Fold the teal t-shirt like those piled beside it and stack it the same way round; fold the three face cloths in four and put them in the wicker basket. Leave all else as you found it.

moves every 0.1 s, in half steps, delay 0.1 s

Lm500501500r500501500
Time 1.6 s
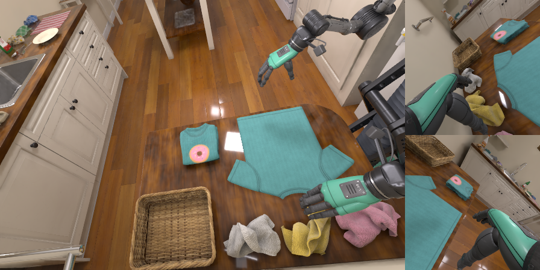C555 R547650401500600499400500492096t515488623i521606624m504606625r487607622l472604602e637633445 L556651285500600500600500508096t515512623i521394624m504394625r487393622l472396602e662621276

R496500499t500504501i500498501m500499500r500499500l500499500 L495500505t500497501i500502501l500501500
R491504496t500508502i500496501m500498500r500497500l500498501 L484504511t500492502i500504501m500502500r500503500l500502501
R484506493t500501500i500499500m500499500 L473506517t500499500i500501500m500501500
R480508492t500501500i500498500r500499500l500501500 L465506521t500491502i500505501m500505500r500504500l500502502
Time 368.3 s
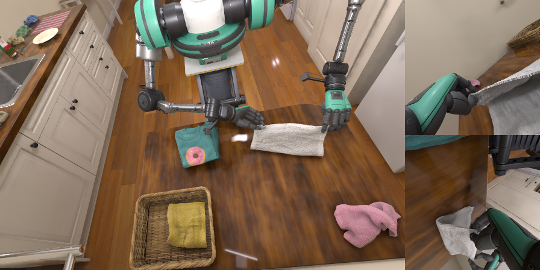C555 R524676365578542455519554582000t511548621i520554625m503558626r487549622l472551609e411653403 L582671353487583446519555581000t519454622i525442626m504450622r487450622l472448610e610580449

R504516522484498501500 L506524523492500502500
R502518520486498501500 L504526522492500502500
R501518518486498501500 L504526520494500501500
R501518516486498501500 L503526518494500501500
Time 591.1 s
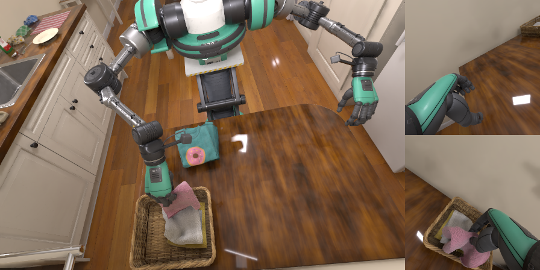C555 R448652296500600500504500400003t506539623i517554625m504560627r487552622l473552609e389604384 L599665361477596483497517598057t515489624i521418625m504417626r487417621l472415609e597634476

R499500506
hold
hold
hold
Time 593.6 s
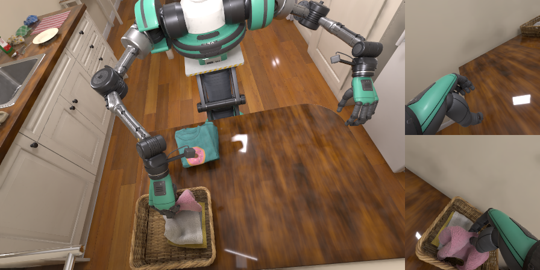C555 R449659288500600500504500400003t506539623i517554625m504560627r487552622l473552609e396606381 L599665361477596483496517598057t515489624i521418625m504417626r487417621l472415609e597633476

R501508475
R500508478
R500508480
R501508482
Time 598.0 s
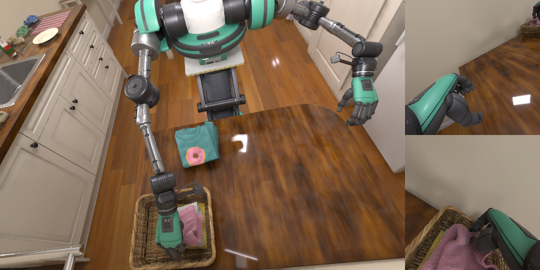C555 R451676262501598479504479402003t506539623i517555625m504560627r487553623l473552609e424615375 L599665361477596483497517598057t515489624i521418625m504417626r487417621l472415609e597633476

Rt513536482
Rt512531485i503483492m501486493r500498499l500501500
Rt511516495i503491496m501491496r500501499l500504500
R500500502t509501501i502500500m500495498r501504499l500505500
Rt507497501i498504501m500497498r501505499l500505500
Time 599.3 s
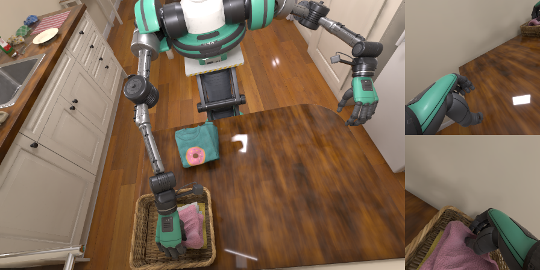C555 R451676263501598479504479402013t518532624i521562625m504560624r488561621l473563609e423615375 L599665361477596483497517598057t515489624i521418625m504417626r487417621l472415609e597633476

Rt498496501i500504501m500505501r500505500l500505500
R500498502t498498500i500502500r500503500l500503500
Rt498496500i500505500m500505500r500505500l500505500
R500496502t499500500i500501500m500501500r500501500l500501500
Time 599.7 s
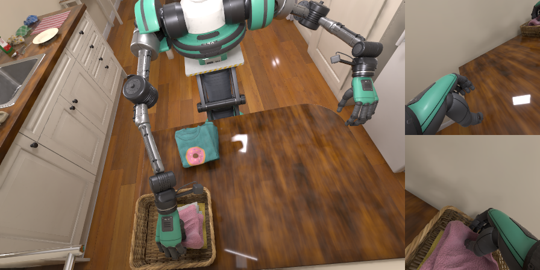C555 R451675263501598479504479402021t516529624i521565626m504565626r488565621l472568609e422615375 L599665361477596483497517598057t515489624i521418625m504417626r487417621l472415609e597633476

Rt499495500i500506500m500505500r500506500l500505500
R500496500t500499500i500501500m500501500r500501500l500501500
R500496500t500494500i500505500m500505500r500505500l500505500
R500494500t500499500i500501500m500501500r500501500l500501500
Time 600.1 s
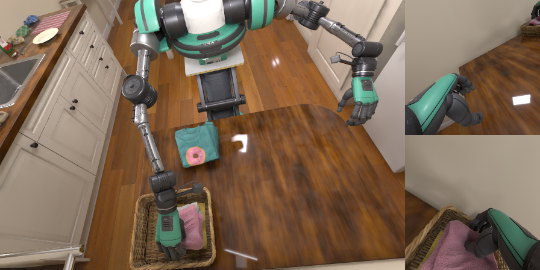C555 R451675263501598479504479402028t515525624i521569625m504569625r488569621l472571609e422615375 L599665361477596483497517598057t515489624i521418625m504417626r487417621l472415609e597633476

R500492500498500500500t500495500i500504500m500504500r500504500l500504500
R498490500t500499500i500501500m500501500r500501500l500501500
R498490502498500500500t500496500i500503500m500504500r500503500l500504500
R500488502
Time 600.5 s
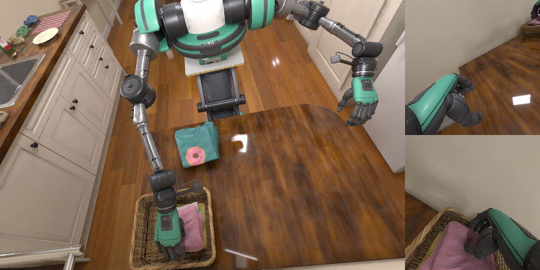C555 R451673263501598478504478402035t515522624i521572625m504572625r488572622l472574609e420614375 L599665361477596483497517598057t515489624i521418625m504417626r487417621l472415609e597633476

R500492500m500502500r500502500l500502500
hold
hold
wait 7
R498490502
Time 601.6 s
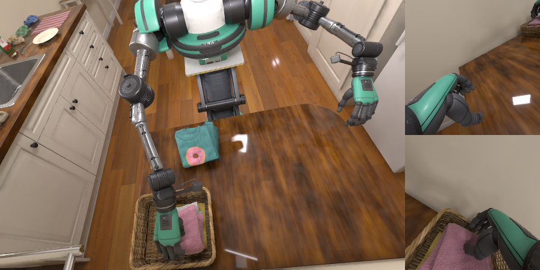C555 R451672263501598478504478403039t515520624i521574626m504574625r488574622l472577609e419614375 L599665361477596483497517598057t515489624i521418625m504417626r487417621l472415609e597633476

R497480505502500500500e484484499
R495474507504500499500
R496472511504500501500
R494470513506500501500
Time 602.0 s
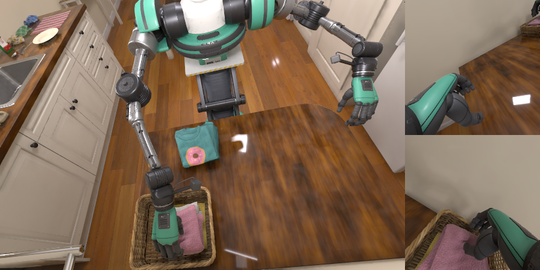C555 R451669264501598479504479402039t515520624i521574626m504574625r488574622l472577609e417611375 L599665361477596483497517598057t515489624i521418625m504417626r487417621l472415609e597633476

R492470514508500500500
R489470516508500500500
R487470519510500500500
R484472523512500500500
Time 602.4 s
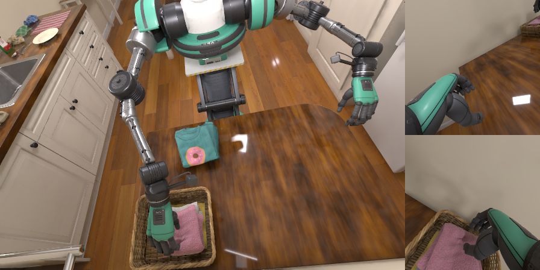C555 R449663267500599484504484401039t515520624i521574626m504574625r488574622l472577609e412608376 L599665361477596483497517598057t515489624i521418625m504417626r487417621l472415609e597633476

R485474525512500500500
R483476526510500500500
R481480526510500500500
R481484526510500500500
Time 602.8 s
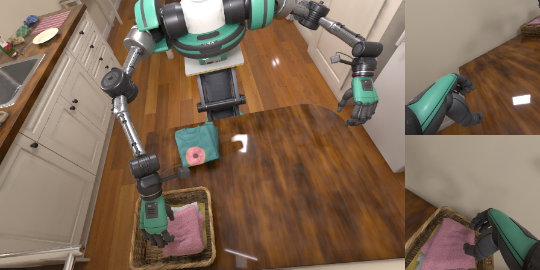C555 R446657272500600492504491400039t515520624i521574626m504574625r488574622l472577609e406606377 L599665361477596483497517598057t515489624i521418625m504417626r487417621l472415609e597633476

R482486524510500500500
R484488521508500500500
R489492518
R492496510504500499500
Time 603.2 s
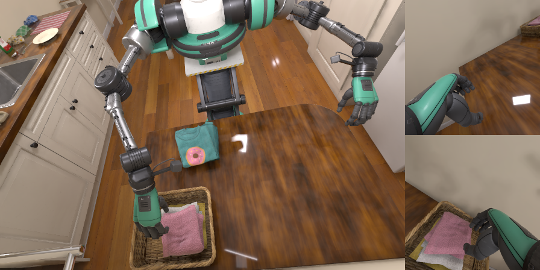C555 R442654277500600498504498400039t515520624i521574626m504574625r488574622l472577609e401604378 L599665361477596483497517598057t515489624i521418625m504417626r487417621l472415609e597633476

hold
hold
hold
R500506498498500500500t500499500i500501500m500501500r500501500l500501500
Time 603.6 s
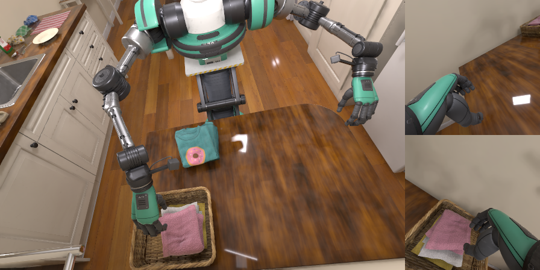C555 R441654279501600500504500400039t515520624i521574626m504574625r488575622l472577609e400604379 L599665361477596483497517598057t515489624i521418625m504417626r487417621l472415609e597633476

R497516494t500498500i500502500m500502500r500502500l500502500
R497524493498500500500
R496528491496500501500t500498500i500503500m500502500r500502500l500502500
R496532489t500498500m500502500r500502500l500502500e508508498
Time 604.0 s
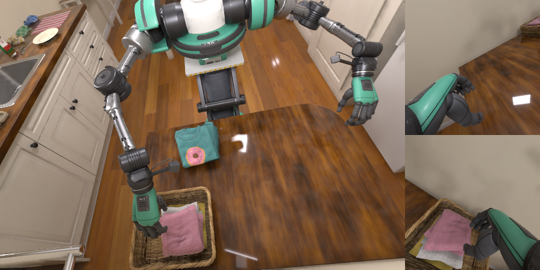C555 R440657278501600499504499400042t515518624i521575626m504576626r488576622l472578609e400605379 L599665361477596483497517598057t515489624i521418625m504417626r487417621l472415609e597633476

R493534487496500501500t500498500i500502500m500502500r500502500l500502500e509508496
R493532487t500498500i500502500m500502500r500502500l500502500
R494530491496500501500t500498500i500502500m500502500r500502500l500502500
R496524491
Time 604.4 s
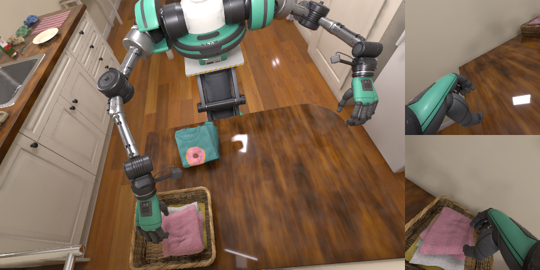C555 R439664275500600496504496400047t515516624i521578626m504578626r488578622l472580609e402607378 L599665361477596483496517598057t515489624i521418625m504417626r487417621l472415609e597634476

R497520493
R497512496498500500500
hold
hold
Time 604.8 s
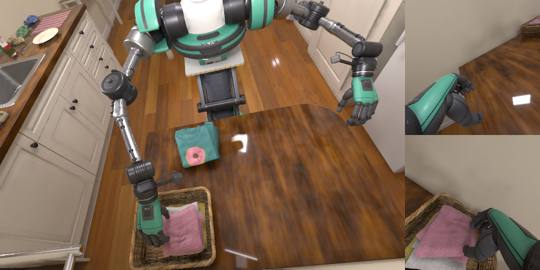C555 R439668273500600495504495400049t514515624i521579626m504579626r487579621l472582609e404609378 L599665361477596483497517598057t515489624i521418625m504417626r487417621l472415609e597634476

hold
R500502500
R500506500
R500510500
R500512500
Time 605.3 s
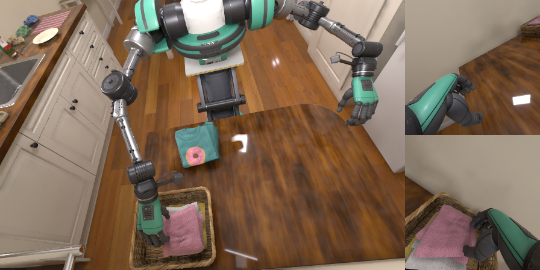C555 R439669273500600494504494400049t514515624i521579626m504579626r487579621l472582609e404610378 L599665361477596483497517598057t515489624i521418625m504417626r487417621l472415609e597634476

R500512500
R502510502
R502510502
R500510500
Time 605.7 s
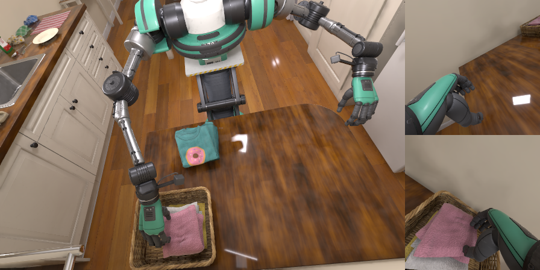C555 R438671274500600495504495400049t514515624i521579626m504579626r487579621l472582609e405611378 L599665361477596483497517598057t515489624i521418625m504417626r487417621l472415609e597634476

R500512500
R500512500
R498512500
R498510500
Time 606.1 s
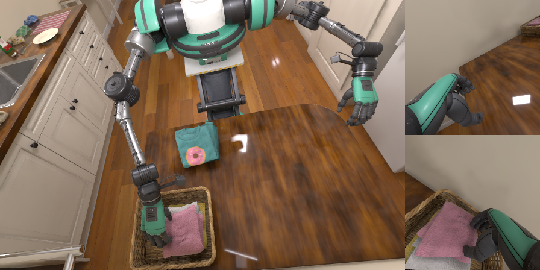C555 R439674274500600494504495400049t514515624i521579626m504579626r487579621l472582609e405612378 L599665361477596483497517598057t515489624i521418625m504417626r487417621l472415609e597634476

R500510500
R500512500
R500512500
R500512500t501499501
